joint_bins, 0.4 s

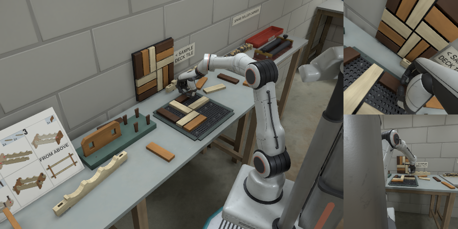R joints 39 21 94 17 39 -52, 623 -362 868, 1 0 -100, 97 -26 0, 0, tips 25 52 150, 27 81 151, 9 62 97, -14 57 87, -29 56 79. Torso joints 356. Base. Camera 37 882 1787, 38 -70 -61, -88 -48 -1

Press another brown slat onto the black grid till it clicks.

136 131 106 118 153 112 8 127 124 130 127 133 130 128 128 125 128 129 125 128 129 125 128 128 128 128
